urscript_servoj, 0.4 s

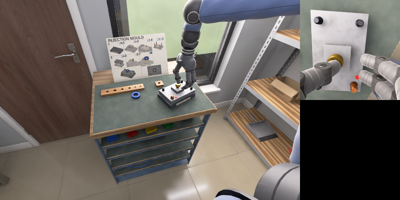R joints 126 54 -128 113 -76 15 -52, 688 -403 137, 0 0 -100, -97 -26 0, 31, tips 0 -27 176, 15 27 178, -15 27 178. Torso joints 657. Camera 133 -34 617, 69 -22 -69, -31 -95 0
servoj([2.1923, 0.9495, -2.2254, 1.9640, -1.3244, 0.2669, -0.9044])
rq_move(203)
set_thumb([0.000, -0.027, 0.176])
set_index([0.015, 0.027, 0.178])
set_middle([-0.015, 0.027, 0.178])
set_torso([0.657])

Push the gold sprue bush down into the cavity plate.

servoj([2.1549, 0.9539, -2.2309, 1.9615, -1.3003, 0.2399, -0.9054])
rq_move(201)
set_thumb([0.000, -0.028, 0.177])
set_index([0.015, 0.026, 0.178])
set_middle([-0.015, 0.026, 0.178])
